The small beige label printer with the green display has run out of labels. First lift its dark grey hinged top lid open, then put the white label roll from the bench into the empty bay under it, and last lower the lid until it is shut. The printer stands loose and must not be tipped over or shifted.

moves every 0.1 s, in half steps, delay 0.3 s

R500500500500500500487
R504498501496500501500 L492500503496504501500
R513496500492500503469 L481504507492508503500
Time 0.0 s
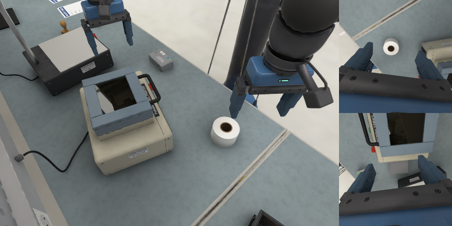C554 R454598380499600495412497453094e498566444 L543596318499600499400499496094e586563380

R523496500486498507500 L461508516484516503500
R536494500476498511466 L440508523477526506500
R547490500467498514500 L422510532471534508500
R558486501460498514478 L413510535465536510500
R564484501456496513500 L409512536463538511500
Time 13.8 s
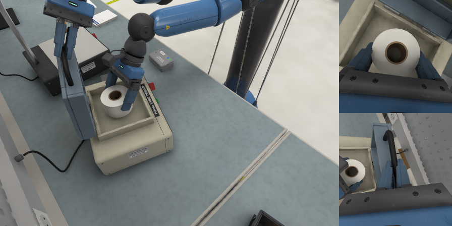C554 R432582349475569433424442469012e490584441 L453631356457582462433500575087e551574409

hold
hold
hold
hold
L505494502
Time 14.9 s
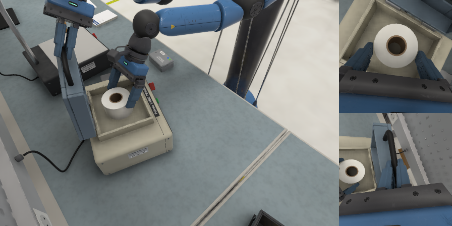C554 R432582349475569432424442469012e490584441 L456628359457582462433500575094e554582411

R579522532504498492500 L570478477500490500500
R594536537505500490500 L580488455500486500500
R596548538505500490500 L584494443499484498500
R591562536505498490500 L584496438501484497500
R586574533504500488500 L584496438502484499500
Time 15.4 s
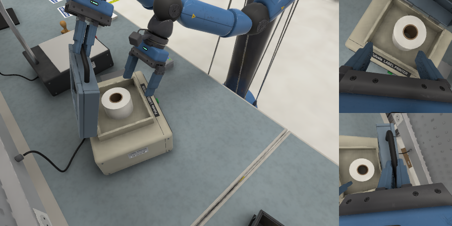C554 R442583354473568432426440470012e496592444 L470619361458582460431500572094e564597414

R579584532504500488500 L582498439500484500500
R569590527505500490500 L581498442499484498500
R561598523503500490500 L579496442499484498500
R552602520503500490500 L571496448500486500500
R539596514503500490500 L552500461500490500500
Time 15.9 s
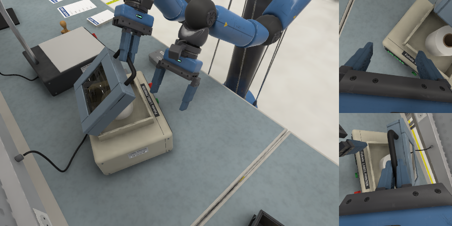C554 R467599364476570433424444468012e510609454 L496617343465582454420500560094e575604409

R527586510503502490500 L531500474500494500500
R517568505 L512502487
R509550501501500491500 L502502495
R506536500
R504526499
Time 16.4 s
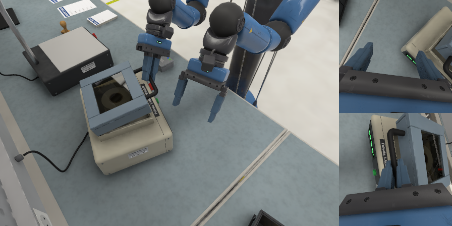C554 R478622369478573435422447467012e521620467 L511616333470582451415499552094e582608405

R504526499
R504530499
R504534499
R504538499
R504542499
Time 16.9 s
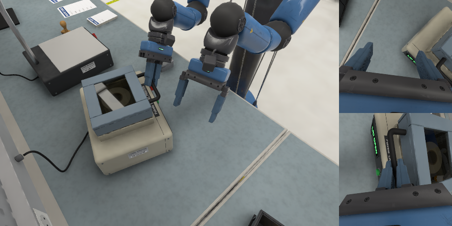C554 R479627369479573435422448467012e523621470 L511616333470582451415500552094e583608405

R504544499
hold
R504538499
hold
hold
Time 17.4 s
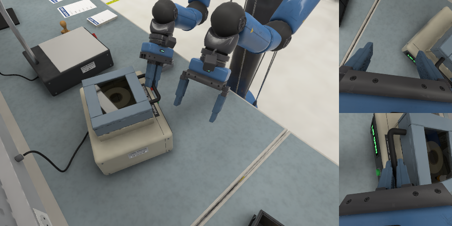C554 R479628369478572434423446467012e524622471 L511616333470582451415500552094e583608405

hold
hold
L493506492
L492506490
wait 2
R501522497
R501510497503500490516
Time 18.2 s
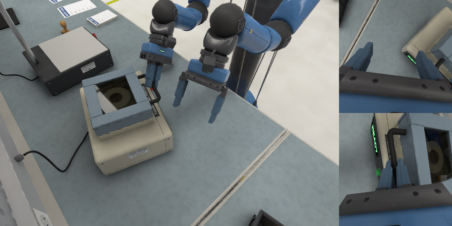C554 R479629369478572434422446467012e524622471 L511616332470582451415500552094e582607404

R501506497
hold
hold
hold
hold
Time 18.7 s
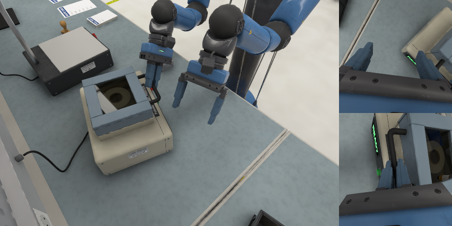C554 R479629369479573435422448467012e523622471 L510617332470582451415500552094e582607404

hold
hold
hold
hold
R501496504
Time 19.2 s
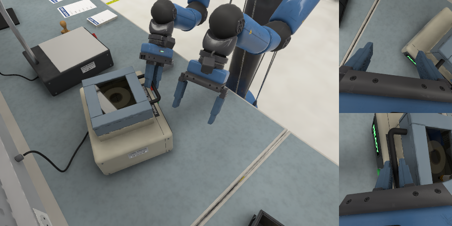C554 R480629369480573435421449466026e523622471 L510616332470582451415500552094e582607404

R504488511
R508476523
R514458540
R521442554499500498540
R533438563500500500540
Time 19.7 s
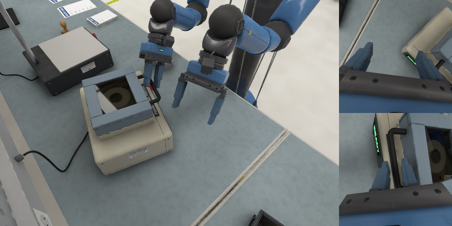C554 R480628370481573435420450467028e523622471 L510617332470582451415500552094e582607404

R541444562500500500540
R536460547500500500540
R523476528502500499540
R511490513502500499531
R503498503
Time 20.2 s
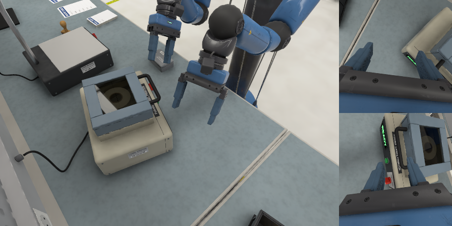C554 R488613385481573434420450467056e525624476 L510617332470582451415500552094e582607404

hold
hold
hold
hold
hold
hold
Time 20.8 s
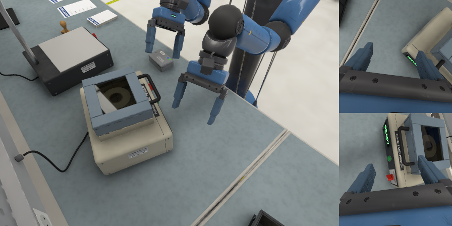C554 R490611387481574435420450467094e526624476 L510617332470582451415500552094e582607404

hold
hold
hold
hold
hold
